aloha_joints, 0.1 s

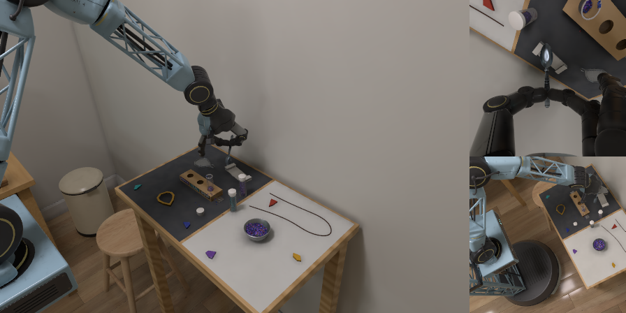R joints -16 27 -19 113 -144 -19 28, 774 12 133, 43 4 -90, -47 86 -18, 0, tips 0 -12 158, 30 100 174, 0 9 160, -30 100 174. Torso joints 481. Base. Camera 93 -757 766, 56 62 -55, 72 -70 -5
[-0.277, 0.477, -0.339, 1.966, -2.520, -0.329, 0.492, 0.00, 0.000, -0.012, 0.158, 0.030, 0.100, 0.174, 0.000, 0.009, 0.160, -0.030, 0.100, 0.174, 0.481, 0.000, 0.000, 0.000]

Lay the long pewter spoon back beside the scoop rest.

[-0.312, 0.522, -0.398, 1.889, -2.536, -0.480, 0.379, 0.00, 0.000, -0.009, 0.155, 0.030, 0.100, 0.174, 0.000, 0.005, 0.159, -0.030, 0.100, 0.174, 0.480, 0.000, 0.000, 0.000]
